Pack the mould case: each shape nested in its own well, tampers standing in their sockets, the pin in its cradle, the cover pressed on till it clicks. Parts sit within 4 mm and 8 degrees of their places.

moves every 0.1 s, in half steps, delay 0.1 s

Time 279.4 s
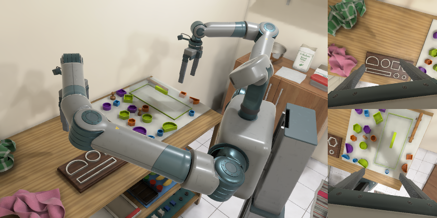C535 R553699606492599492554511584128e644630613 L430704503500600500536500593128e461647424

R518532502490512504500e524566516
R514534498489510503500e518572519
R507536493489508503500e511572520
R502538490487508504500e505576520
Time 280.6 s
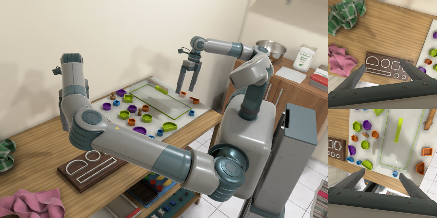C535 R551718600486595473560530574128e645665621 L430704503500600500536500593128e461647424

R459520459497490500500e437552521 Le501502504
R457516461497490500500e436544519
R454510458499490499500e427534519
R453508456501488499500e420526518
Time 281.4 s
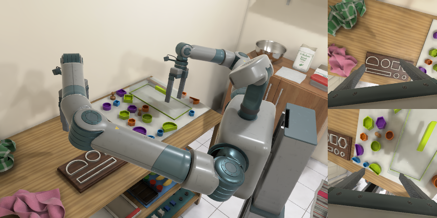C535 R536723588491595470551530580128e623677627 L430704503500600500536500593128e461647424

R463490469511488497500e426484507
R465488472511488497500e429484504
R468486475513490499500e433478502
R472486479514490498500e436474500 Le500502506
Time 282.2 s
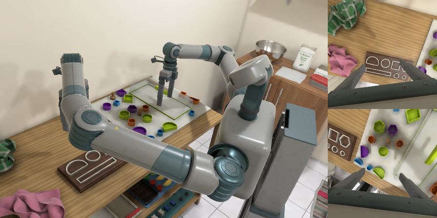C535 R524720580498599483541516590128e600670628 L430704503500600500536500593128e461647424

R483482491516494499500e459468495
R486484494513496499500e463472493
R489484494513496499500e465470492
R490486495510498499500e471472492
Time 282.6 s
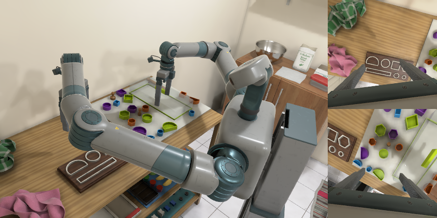C535 R521718578499600492538508592128e594665627 L430704503500600500536500593128e461647424

R492486497510498499500e475476494
R493488498508498500500e482482495
R494488497e485486495
R497492497506498500500e485490495
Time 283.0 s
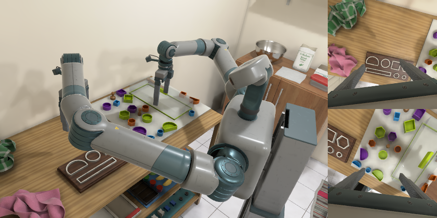C535 R520715578500600497537502593128e590660626 L430704503500600500536500593128e461647424

Re489494497
R500496497
hold
hold
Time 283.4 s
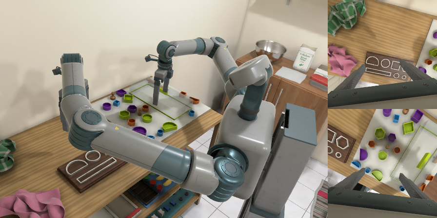C535 R519715578500600500536500593128e588659626 L430704503500600500536500593128e461647424

hold
hold
R502496496
R503496494
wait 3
R486516502 L499498482500498500500
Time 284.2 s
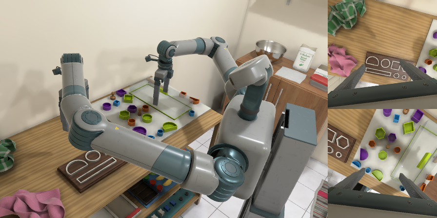C535 R519714578500600500536500593128e588659626 L430704503500600500536500593128e461647424

R469538508500500500460 L497498465500494500500
R450568511501500499460 L493498449500492500500
R439586514501500499460 L493498440500490500500
R442598514501500501479 L493498432500490500500
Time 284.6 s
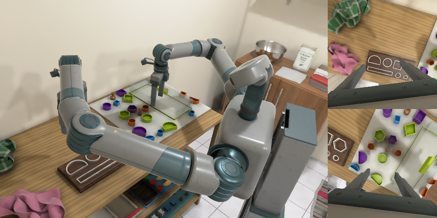C535 R513722580501600500536500593083e585661625 L429704498500600500533500594128e460647420

R452600513e468540495 L495498428500488500500
R471590508 L498498422500488500500
R486572502 L499498418500486500500e502502426
R494544500 L501498411500486500500e504500422
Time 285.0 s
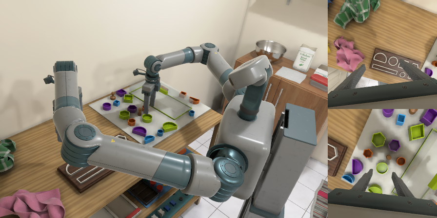C535 R506739582501600500536500593071e579668625 L428704486500600500527500596128e460648409

R499520499 L501498408501486499500e506500420
L504498405501486499500
R503500497500500500500 L507498405500484500500
L510498405499484499500
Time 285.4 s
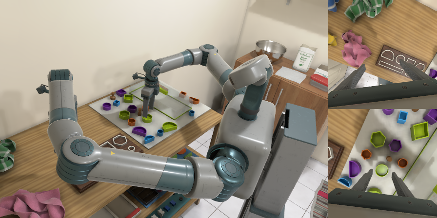C535 R505743582500600500536500593071e579670625 L428704470500600501518499598128e461647394

L512498406499484499500
L517500407499484499500
L518500409500484500500
L521500411500484500500e526504426
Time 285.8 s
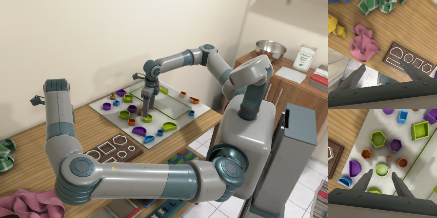C535 R505743582500600500536500593071e579670625 L430704455500600500509500600128e464649379

L521498414500484500500
L523498420499484499500
L523498426500486497500
R500498500 L523500431500486497500
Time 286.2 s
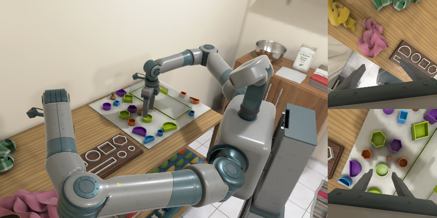C535 R505743582500600500536500593071e579670625 L433704440500600500499500600128e469650365

L524498436499488499500
L524498441500488500500
L523498448500490500500
L520498454500490500500
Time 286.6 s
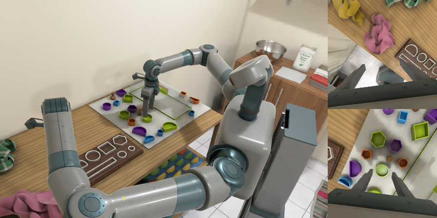C535 R505743582500600500536500593071e579670625 L437704430500600500492500600128e474651355

L518498461499492499500
L513498473
hold
hold
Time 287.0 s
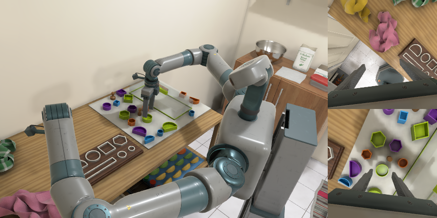C535 R505743582500600500536500593071e579670625 L439704424501600500488500599128e477653349

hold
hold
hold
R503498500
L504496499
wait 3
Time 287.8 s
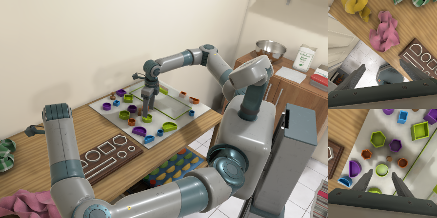C535 R505743582500600500536500593071e579670625 L440704423501600500488500599128e478653349

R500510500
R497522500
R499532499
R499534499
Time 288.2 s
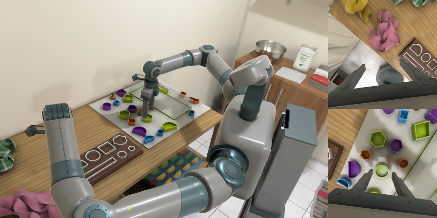C535 R505745582500600500536500593071e578671624 L440704423501600500488500599128e478653349

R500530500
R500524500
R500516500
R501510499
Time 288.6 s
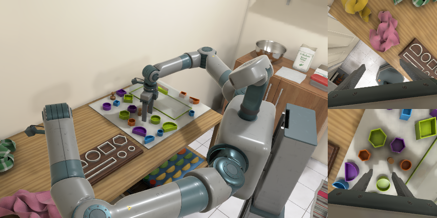C535 R504750582500600500536500593071e578673624 L440704423501600500488500599128e478653349

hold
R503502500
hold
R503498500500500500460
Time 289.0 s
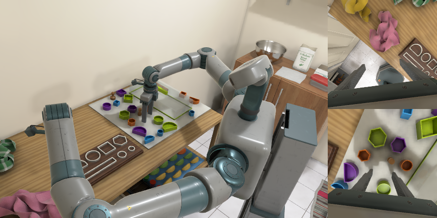C535 R504752582500600500536500593071e578674624 L440704423501600500488500599128e478653349

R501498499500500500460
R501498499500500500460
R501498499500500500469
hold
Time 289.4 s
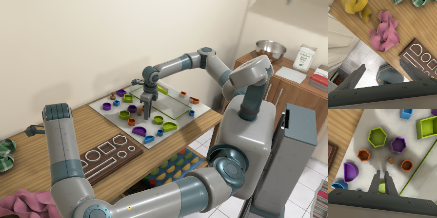C535 R504752582500600500536500593003e578674624 L440704423501600500488500599128e478653349

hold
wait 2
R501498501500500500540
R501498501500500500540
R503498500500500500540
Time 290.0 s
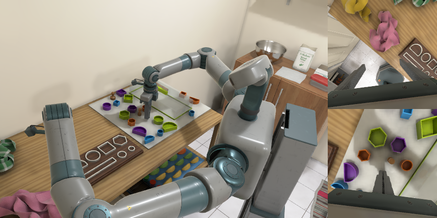C535 R505752582500600500536500593019e578674624 L440704423501600500488500599128e478653349

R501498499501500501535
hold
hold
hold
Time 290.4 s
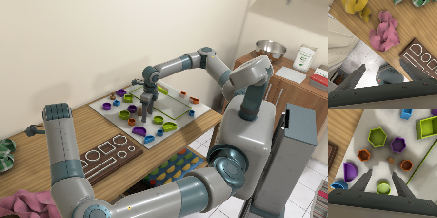C535 R504751582500600500536500593075e578674624 L440704423501600500488500599128e478653349

hold
R503480500
R503462500500500500496
R503450500
R501452499
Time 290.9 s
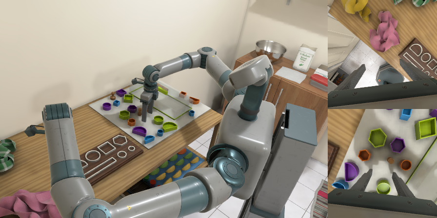C535 R505749582500600501536499593071e578673624 L440704423501600500488500599128e478653349

R501466499
hold
R501494499
hold
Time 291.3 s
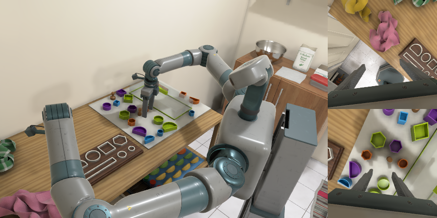C535 R505743582500600501536499593071e578671624 L440704423501600500488500599128e478653349

hold
R510482499
R521470496
R548476493
R571496491e551498513
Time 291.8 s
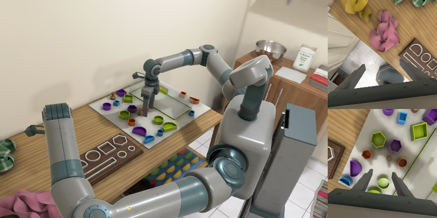C535 R506741582500600501536500593071e579670625 L440704423501600500488500599128e478653349

R579514491e556504513
R572522492e551504510
R548518493499500499500e534508507 Le498498504
hold
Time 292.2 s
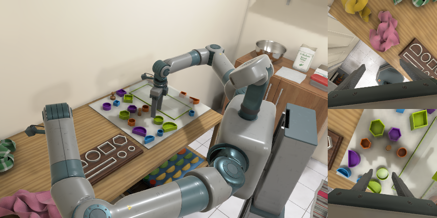C535 R517742580499600501536499593071e588670627 L440704423501600500488500599128e478653349

hold
hold
hold
hold
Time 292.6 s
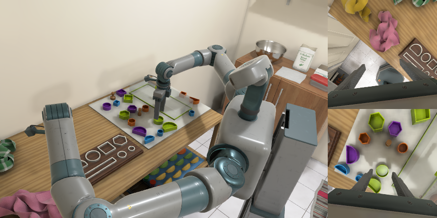C535 R520743580500600500536500593071e591671627 L440704423501600500488500599128e478652349

R503510500
R503520500
R503530500
R501532499
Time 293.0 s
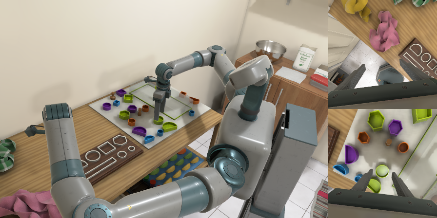C535 R520745580500600500536500593071e590671627 L440704423501600500488500599128e478652349

R501528499
R503524500
R503516500
R501510499
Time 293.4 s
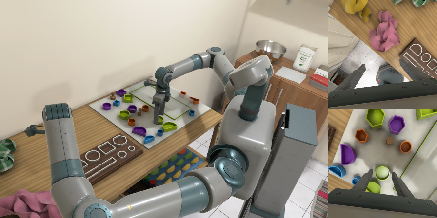C535 R520750580500600500536500593071e590674627 L440704423501600500488500599128e478652349

R501504499
hold
hold
R503498500500500500460
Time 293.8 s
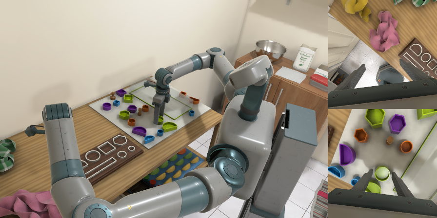C535 R520751580500600500536500593071e590674627 L440704423501600500488500599128e478652349

R503498500500500500460
R501498499500500500460
R501498499499500501490
R501498499499500501490
R503498500500500500490
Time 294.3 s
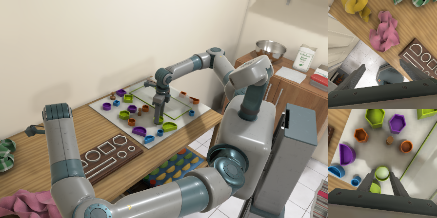C535 R520751580500600500536500593055e590674627 L440704423501600500488500599128e478652349

hold
hold
hold
hold
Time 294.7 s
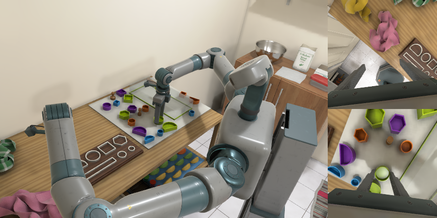C535 R520751580500600500536500593055e590674627 L440704423501600500488500599128e478652349

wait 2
R501472499
R500448497
R495432491
R485434481
R463446458500500500500e437470486
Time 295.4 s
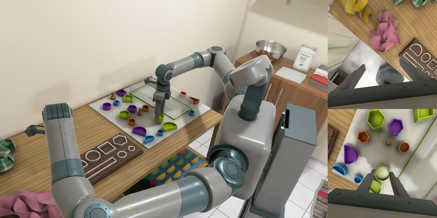C535 R520745580500600500536500593055e590672627 L440704423501600500488500599128e478652349

R441458435
R424470415
R416478403
R411486400
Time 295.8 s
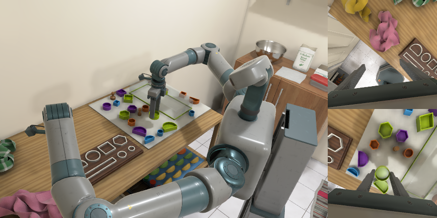C535 R512737570500600500536500593055e577667624 L440704423501600500488500599128e478652349

R411490397
R411494397e377488434
R411494397
R411496400
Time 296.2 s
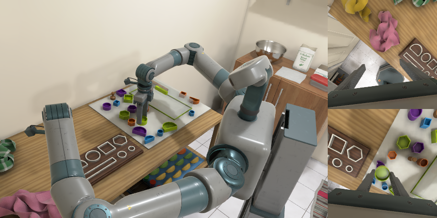C535 R496735553501600500536499593055e554666614 L440704423501600500488500599128e478652349

R411496400
R411498400
R411500400
R411502400
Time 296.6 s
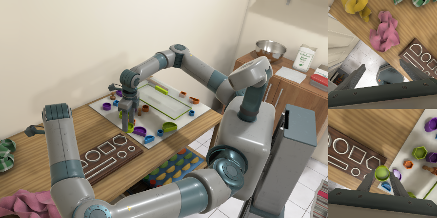C535 R480735536501600500536499593055e535665600 L440704423501600500488500599128e478653349

R411504400e412502396
R411506400
R411508400
R415514404
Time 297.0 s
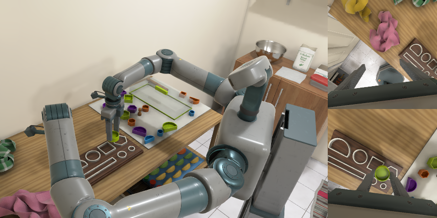C535 R464735519501600500536499593055e520665583 L440704423501600500488500599128e478652349

R420518413
R438526432
R457530452
R477524475
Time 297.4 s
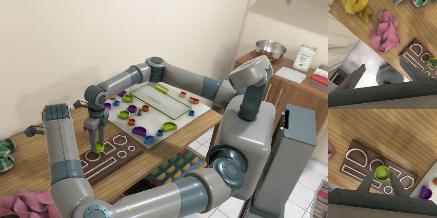C535 R450739503501600500536499593055e509668564 L440704423501600500488500599128e478652349

hold
hold
hold
hold
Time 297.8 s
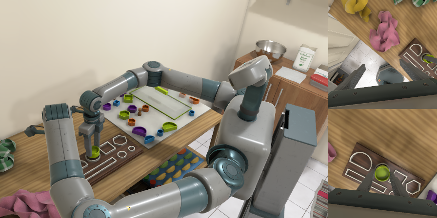C535 R447742500500600500536500593055e507670560 L440704423501600500488500599128e478652349

hold
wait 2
R504498504
hold
hold
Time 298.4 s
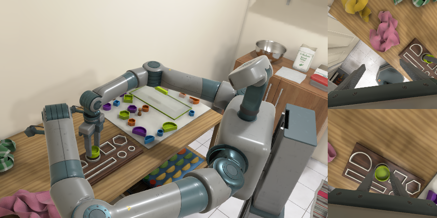C535 R447742500500600500536500593055e507670561 L440704423501600500488500599128e478652349

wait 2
R501500499
R500504497
R500506497
R500510500
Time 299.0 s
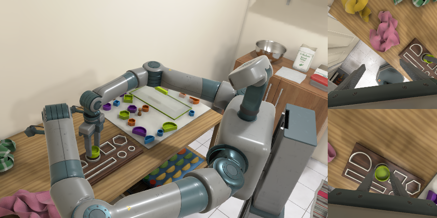C535 R447742500500600500536500593055e507671560 L440704423501600500488500599128e478652349

R501510501
R503512503e497502494
R503512500e499504496
R503512500
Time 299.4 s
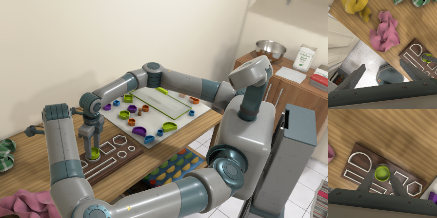C535 R447745500500600500536500593055e507672560 L440704423501600500488500599128e478652349

R503510500
hold
R503502503
hold
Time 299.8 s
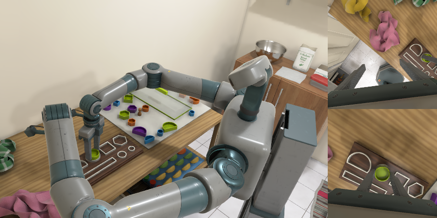C535 R447747500500600500536500593055e507672560 L440704423501600500488500599128e478652349

hold
R503498500
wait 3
R503498500500500500510
R503498500500500500509
